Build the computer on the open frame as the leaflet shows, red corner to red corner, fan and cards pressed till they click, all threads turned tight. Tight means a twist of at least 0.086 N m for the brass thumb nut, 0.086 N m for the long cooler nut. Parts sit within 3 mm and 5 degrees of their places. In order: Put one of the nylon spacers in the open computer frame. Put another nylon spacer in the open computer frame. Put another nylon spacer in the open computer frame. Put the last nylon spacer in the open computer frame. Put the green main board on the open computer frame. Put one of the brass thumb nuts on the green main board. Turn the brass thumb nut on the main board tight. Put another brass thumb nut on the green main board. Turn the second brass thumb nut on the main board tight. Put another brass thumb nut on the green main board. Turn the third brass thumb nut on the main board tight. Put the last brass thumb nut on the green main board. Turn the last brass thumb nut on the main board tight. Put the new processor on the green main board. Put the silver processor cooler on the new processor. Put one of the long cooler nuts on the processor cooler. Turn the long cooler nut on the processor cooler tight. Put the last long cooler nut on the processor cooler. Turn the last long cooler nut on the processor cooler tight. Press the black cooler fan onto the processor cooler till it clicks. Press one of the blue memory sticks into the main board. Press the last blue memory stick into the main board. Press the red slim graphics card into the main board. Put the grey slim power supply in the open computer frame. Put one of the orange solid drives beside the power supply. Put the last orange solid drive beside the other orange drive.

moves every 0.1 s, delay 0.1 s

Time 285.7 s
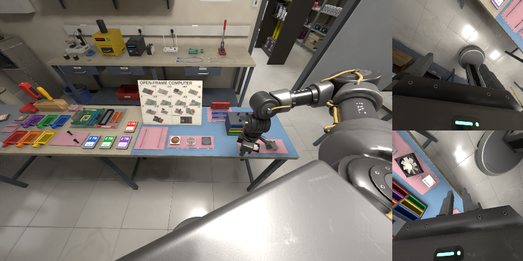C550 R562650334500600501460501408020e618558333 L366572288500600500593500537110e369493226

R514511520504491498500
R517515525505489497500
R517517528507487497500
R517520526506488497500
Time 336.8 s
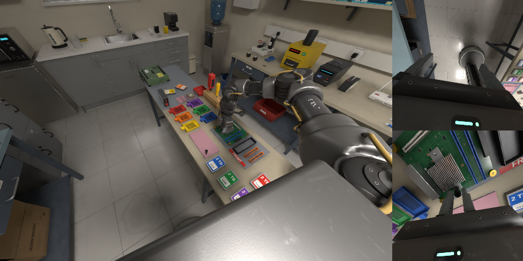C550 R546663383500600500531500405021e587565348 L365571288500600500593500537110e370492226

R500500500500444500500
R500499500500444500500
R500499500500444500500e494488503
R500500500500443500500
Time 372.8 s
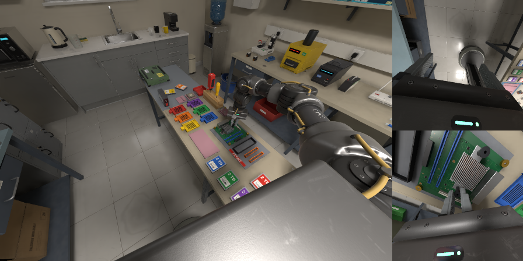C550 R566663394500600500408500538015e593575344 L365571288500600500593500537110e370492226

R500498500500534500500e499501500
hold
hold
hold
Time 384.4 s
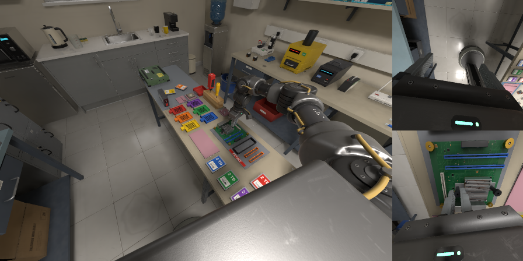C550 R566663394500600500419500441014e593575344 L365571288500600500593500537110e370493226

R500500500500555500500e500498501
R500500500500556500500
R500500500500557500500
R500500500500557500500
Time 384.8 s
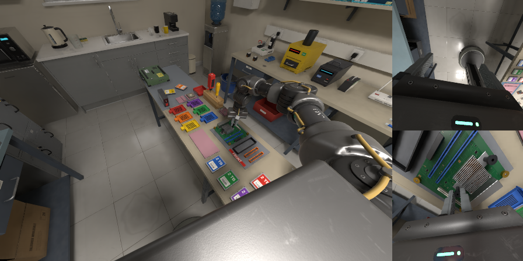C550 R566663394500600500402500519014e593575344 L365571288500600500593500537110e370492226

R500500500500552500500
R500500500500532500500
R500500500500512500500
hold
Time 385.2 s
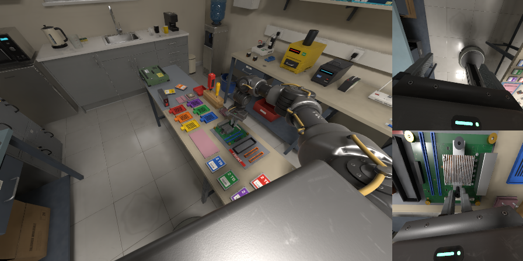C550 R566663394500600500430500572014e593578344 L365571288500600500593500537110e370492226

hold
R500500500500477500510
R500500500500453500506e501492501
R500500500500444500500
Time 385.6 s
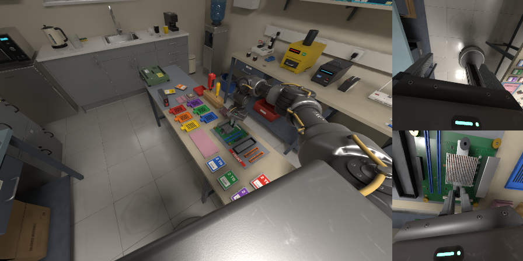C550 R566663394500600500417500555018e593578344 L365571288500600500593500537110e370492226

R500500500500444500500
R500500500500445500500
R500500500500443500500e500490502
R500499500500444500500
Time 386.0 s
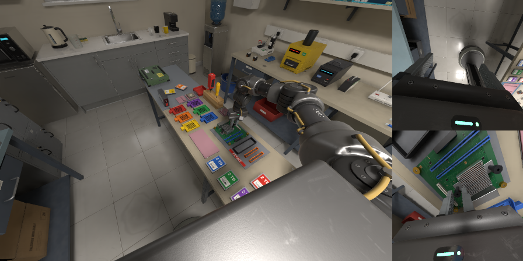C550 R566664394500600500403500475020e593574344 L365571288500600500593500537110e370492226

R501499500500444500500
R500500500500444500500
R500500500500443500500
R499500500500443500500
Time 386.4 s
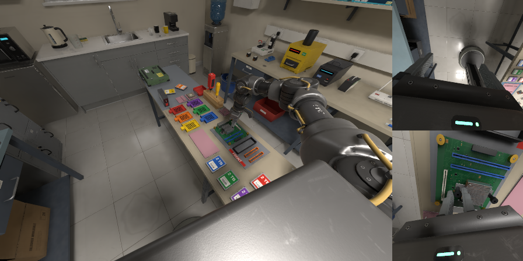C550 R566663394500600500453500412020e592570345 L365571288500600500593500537110e370492226

R500500500500444500500e498488502
R500499500500445500500
R500499500500444500500
R500500500500444500500
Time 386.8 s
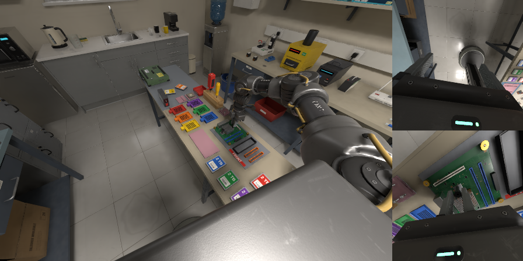C550 R566663394500600500533500406020e592566346 L365571288500600500593500537110e370492226

R500500500500444500500
R500500500500444500500
R500500500500444500500
R500499500500443500500
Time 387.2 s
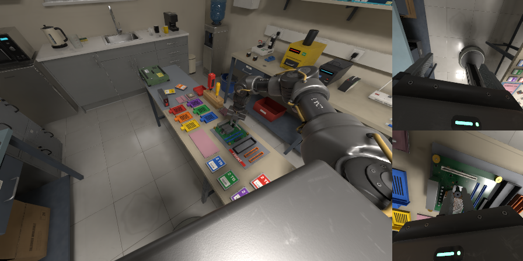C550 R566663394500600500592500462020e590563347 L365571288500600500593500537110e370492226

R500499499500444500500
R500500500500445500500e499497500
R500500500500445501500
R501500500500445501500e501499501
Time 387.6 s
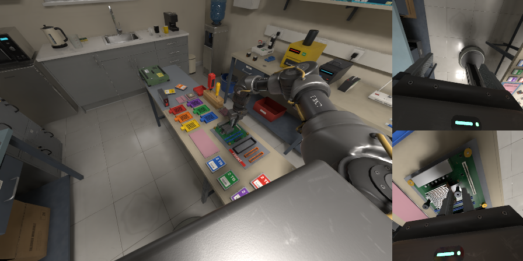C550 R566663394500600500590500543020e589560348 L365571288500600500593500537110e370492226

R500500500500445500500e501502499
R500500500500443500500
R500500500500443500500e499499500
R500499500500444500500e502503498
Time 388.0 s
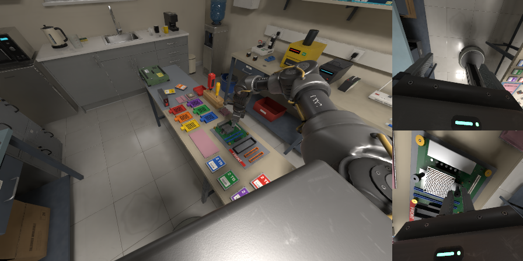C550 R566663394500600500529500596020e589559348 L365571288500600500593500537110e370492226

R500500500500452500490
R500500500500491500500
R500500500500532500500
R501500500500552500500
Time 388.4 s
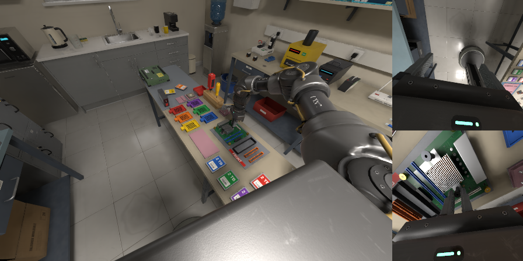C550 R566663394500600500493500600014e589560348 L365571288500600500593500537110e370493226

R501500500500557500495
R501500500500556500495
R500500500500557500500
R500500500500556500500
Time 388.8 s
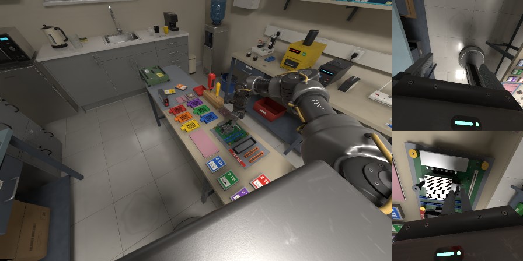C550 R566663394500600500569500573014e591565347 L365571288500600500593500537110e370492226

R500500500500556500500
R500500500500556500500
R500500500500556500500
R500500500500556500500
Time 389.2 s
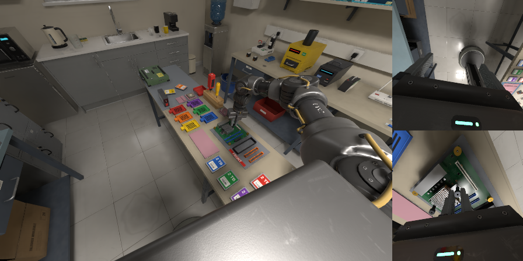C550 R566663394500600500600500499014e592569346 L365571288500600500593500537110e370493226

R500500500500557500500
R500500500500556500500
R500500500500556500500
R500500500500556500500e500505499
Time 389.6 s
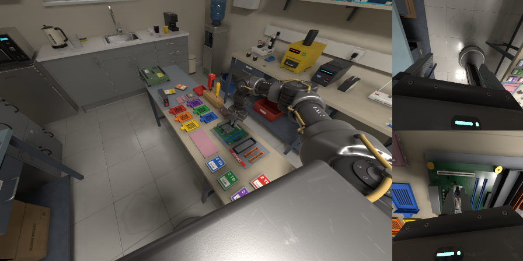C550 R566663394500600500566500425014e593573345 L365571288500600500593500537110e370493226

R500500500500557500500
R500500500500556500500e500500500
R500500500500556500500e499497502
R500500500500556500500
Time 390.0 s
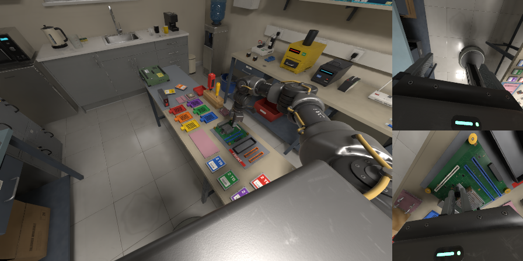C550 R566663394500600500489500401014e593574344 L365571288500600500593500537110e370493226

R500500500500557500500e500500500
R500500500500556500500
R500500501500556500500e498499501
R500500501500557500500
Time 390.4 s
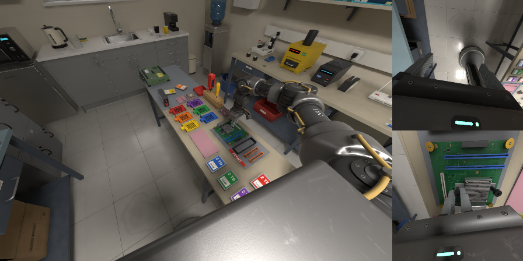C550 R566663394500600500419500441014e593575344 L365571288500600500593500537110e370492226

R500500500500486500500e501501499
hold
R501500499500478500500
hold
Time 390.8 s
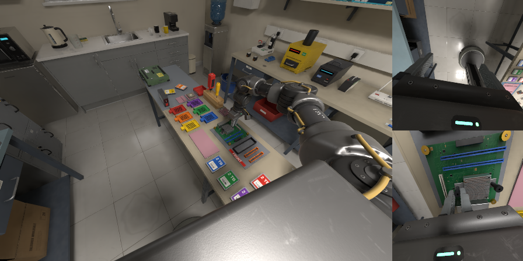C550 R566663394500600500420500440014e593575344 L365571288500600500593500537110e370492226

hold
R500500499500522500500e499498502
R500500499500541500500
R500500500500531500500
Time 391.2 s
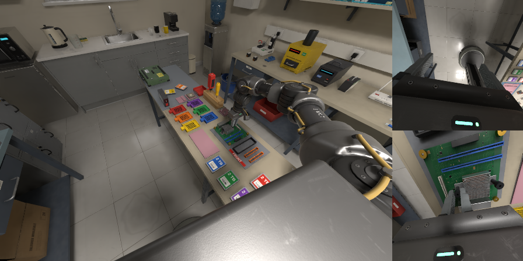C550 R566664394500600500410500457014e593574344 L365571288500600500593500537110e370493226

R500500500499512500500
hold
hold
R500500500501500500510
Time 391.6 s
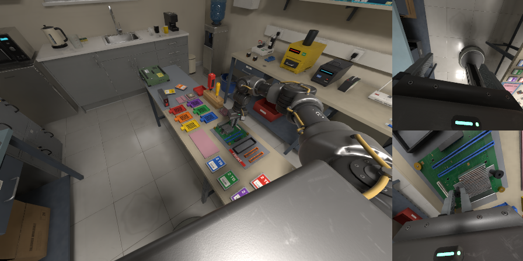C550 R566664394500600499403500475015e592575344 L365571288500600500593500537110e370493226

R500500500501500500506
hold
hold
R500497500
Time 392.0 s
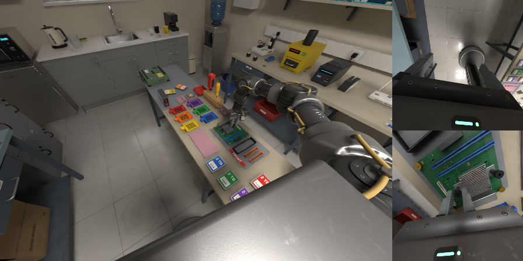C550 R566664394500600500403500475021e593575344 L365571288500600500593500537110e370493226

R500485497500498500500e506487501
R500473494500495500500e511474502
R498471485500489500500e516472500
R497478475500482500500e520476496
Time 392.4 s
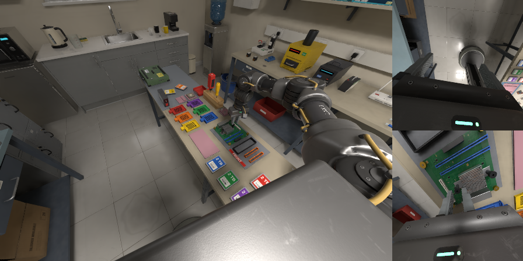C550 R566656392500600500405500470021e596569344 L365571288500600500593500537110e370492226

R496485465500473500500e523477493
R495491457499466500500e523477490
R494494450499461500500e521483490
R493495446499457500500e519489490
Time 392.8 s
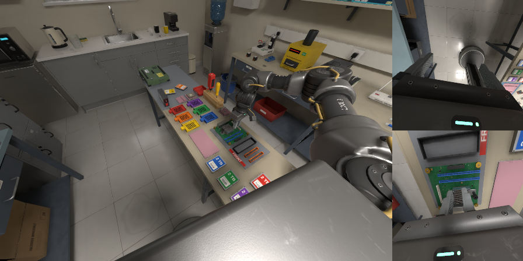C550 R563650376501600500426501433021e605559341 L365571288500600500593500537110e370493226

R493496444499456500500
R493497446499457500500
R493498451500461500500
R494499458500466500500
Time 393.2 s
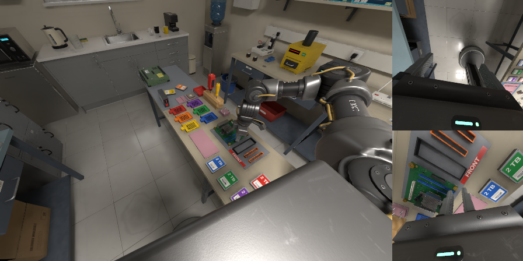C550 R560649353501600500480501402021e612557337 L365572288500600500593500537110e369493226

R496500470499475500500
R498500482499485500500
R499500492
hold
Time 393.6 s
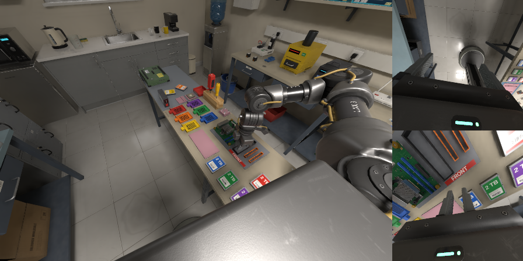C550 R559649342501600501512501401021e614558336 L365572288500600500593500537110e369493226

hold
hold
R500500500500499500500 B496500495
B488500487
B479500476
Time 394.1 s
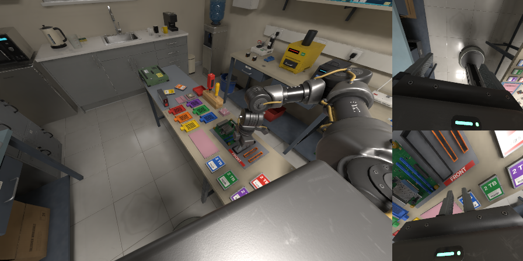C550 R559649341501600500512500401021e614558336 L365572288500600500593500537110e370493225

R503499497500501501500 B471501466
L504497496 B464501457
B457502450
R500499499 L501499500 B450503442
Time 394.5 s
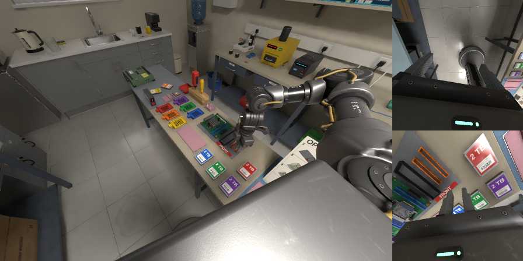C550 R559650341500600500512500401021e611558339 L365572288500600500593500537110e368493226

R500499498 B445503436
L501499499 B440504432
B435504426
B432505422
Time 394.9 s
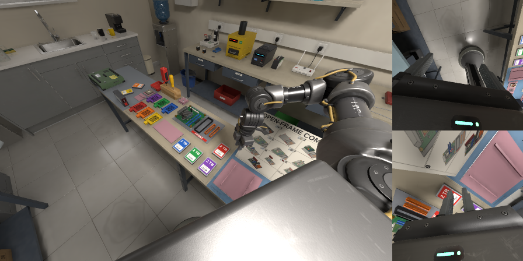C550 R559650341500600500512500401021e610558341 L366572289500600500593500537110e368493225

R501499498 B431505422
R500499499 B429506419
B430505421
B430505421
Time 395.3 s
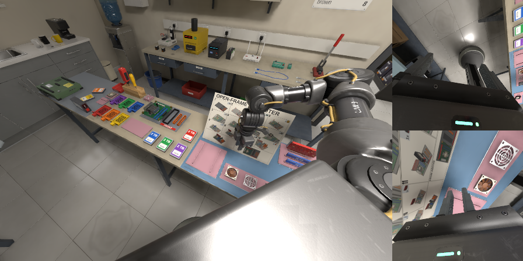C550 R559650341500600500512500401021e609558342 L366572289500600500593500537110e367493226

B433505424
B436505426
B441504433
B445504440
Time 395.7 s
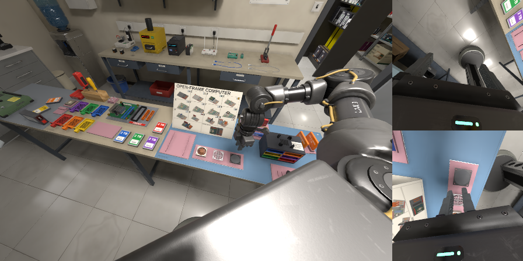C550 R559649342500600500512500401021e610558341 L365572289500600500593500537110e367493227

R497500501 B451503445
B458503453
L497502500 B464502460
B472502469
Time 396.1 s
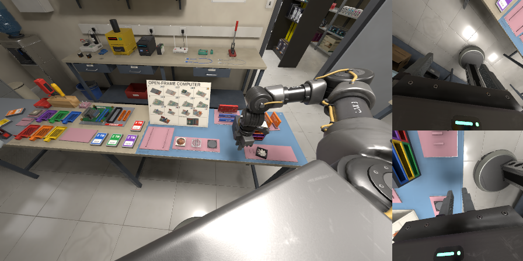C550 R559649342500600500512500401021e612558340 L366572289500600500593500537110e368493227

R498500501 B481501480
B489501488
L497502501
R497501503
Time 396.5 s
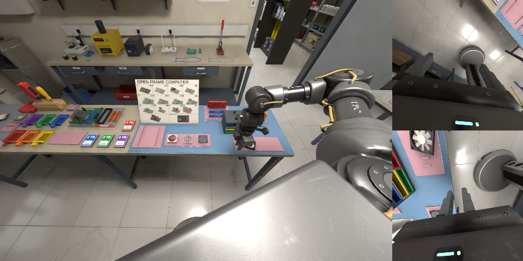C549 R558649342500600500512500401021e614558336 L365572289500600500593500537110e369493227

L498501502
R500500500
hold
hold
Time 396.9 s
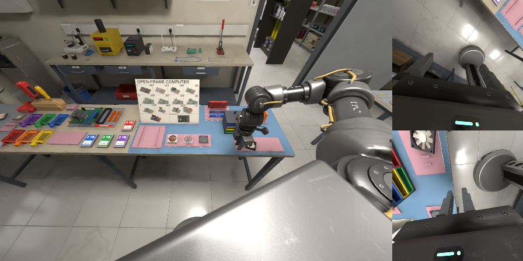C550 R559649341500600500512500401021e614558335 L365572288500600500593500537110e370493226

hold
hold
hold
hold
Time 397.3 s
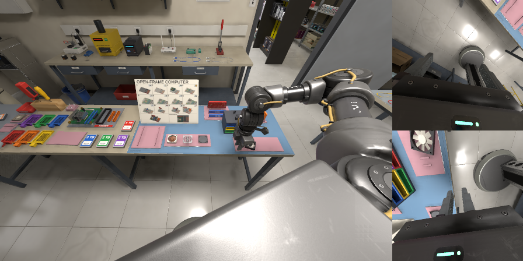C550 R559649342500600500512500401021e614558336 L365572288500600500593500537110e369493226

R505501503500495500500e501497499 B500500500
R511504507500489500540e507494496
R520507513500480500540e513496491
R528511519500472500540e518499487
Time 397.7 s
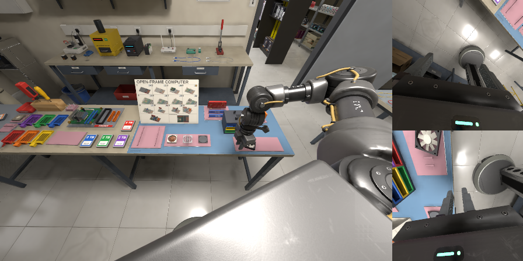C550 R562650344500600500523500403021e615557335 L365572288500600500593500537110e369493226

R535514524500464500540
R539517527500460500535
R538519526500462500500
R534521523501465500500
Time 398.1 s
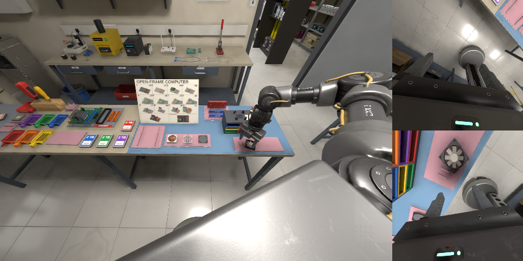C550 R577657354500600499569499427072e622558329 L365572288500600500593500537110e369493226

R527521519501471500500
R520520515501477500500
R513516509500485500500
R507510505500492500500
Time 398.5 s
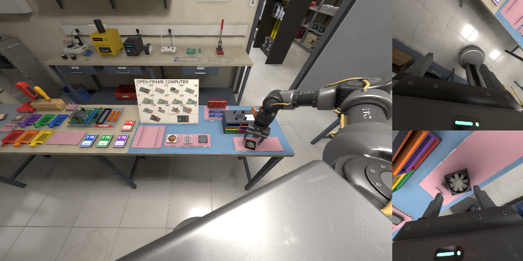C550 R588666361500600500591500459073e624561327 L365572288500600500593500537110e369493226

R503505502
hold
hold
hold
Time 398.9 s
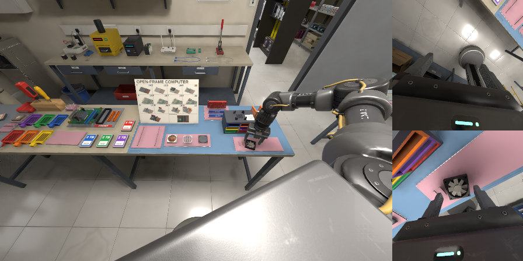C550 R589668362500600500593500463073e624562328 L365572288500600500593500537110e369493226

hold
R499502500
R500504500
R500508499
R500511499e496502503
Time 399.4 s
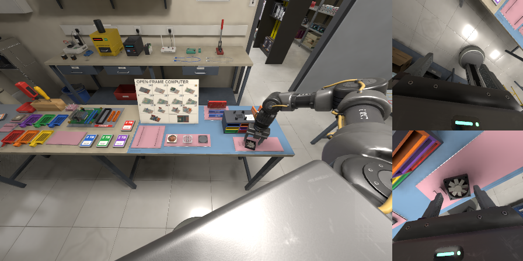C550 R589668362500600500593500463073e624562328 L365572288500600500593500537110e369493226

R501513499
R501512500
R500509499
R500505500
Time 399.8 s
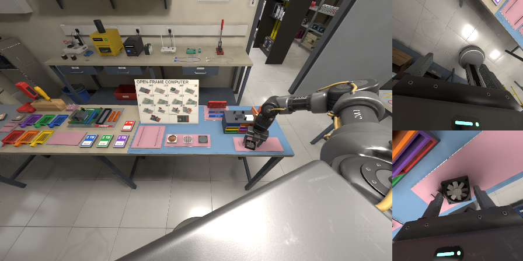C550 R589674362500600500593500463073e622564329 L365572288500600500593500537110e369493226

R500503500
hold
hold
R500499500500499500460
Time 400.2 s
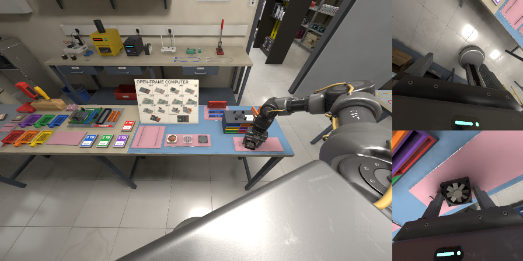C550 R589675362500600500593500463073e621565330 L365572288500600500593500537110e369493226

R500499500500499500460
R500500500500500500460
R500500500500500500460
R500500500500500500490
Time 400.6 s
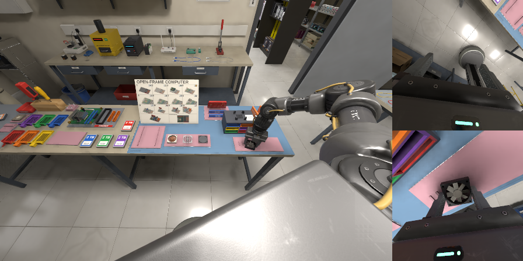C550 R589675362500600500593500464059e621565329 L365572288500600500593500537110e369493226

R500500500500500500490
R500500500500500500490
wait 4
R499482499
R496465499500501500500
R491461497500503500500
R484466495500504500500
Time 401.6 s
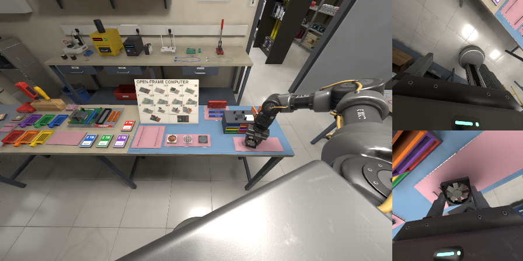C550 R588668362500600500593500463059e624562328 L365572288500600500593500537110e369493226

R475471494500506500500
R467475492500508500500e488488512
R460478490499509500500e482489515
R457479489499510500500
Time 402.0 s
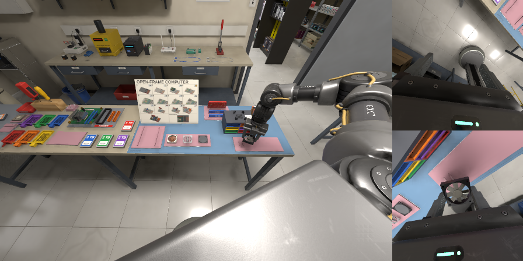C550 R578655360500600501589501455059e622556329 L365572288500600500593500537110e369493226

R455481489500511500500
R455485489500511500500
R458489489500511500500
R465494491499509500500
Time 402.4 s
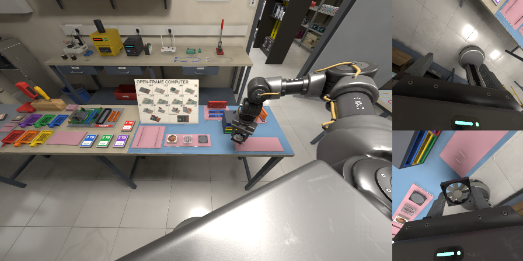C550 R559647355500600501581501442059e612554337 L365572288500600500593500537110e369493226

R475497494499506500500
R484499496500504500500
R493500497
hold
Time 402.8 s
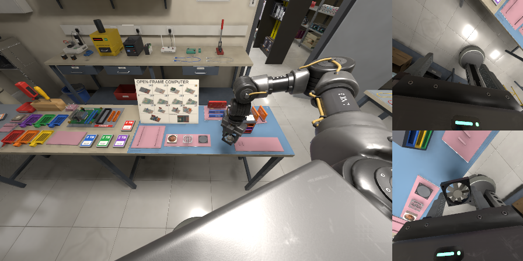C550 R548645352500600500575500434059e603553343 L365572288500600500593500537110e370493226

hold
hold
hold
B504500505
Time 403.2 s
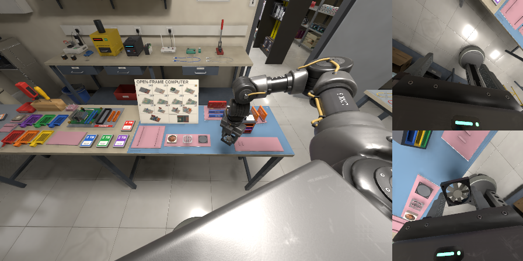C550 R547645352500600500575500433059e602554343 L365572288500600500593500537110e369493226

B511500513
R499500501 B519500524
R497501503 L497502502 B527501532
B535501541
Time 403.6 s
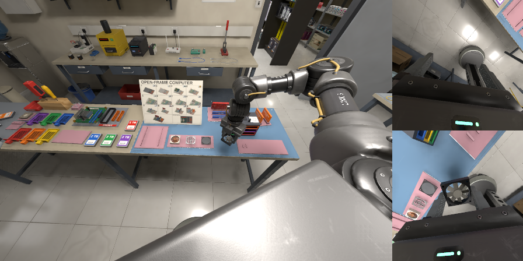C549 R547645352500600501575501433059e601554344 L365571289500600500593500537110e368493227

B541502547
R498500501 L498501501 B547502555
B552503563
B558503569
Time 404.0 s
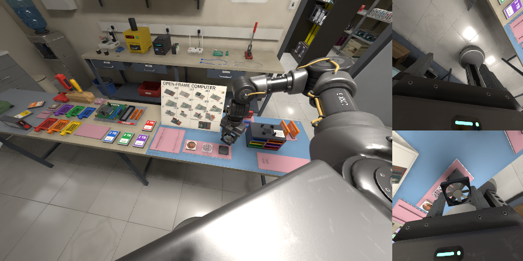C550 R547645352500600500575500433059e601554343 L365572288500600500593500537110e369493226

L497502500 B560504573
B563504577
B565505580
B568505582
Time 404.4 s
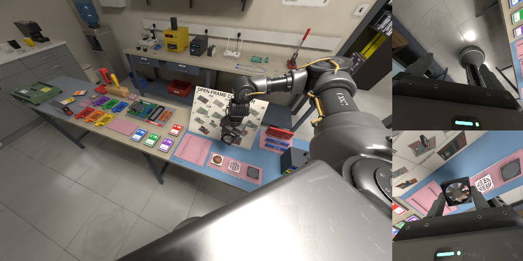C550 R546645352500600500575500433059e601554342 L365572288500600500593500537110e369493225

R498499500 B567505581
B566505579
L499500499 B564505577
B561505573
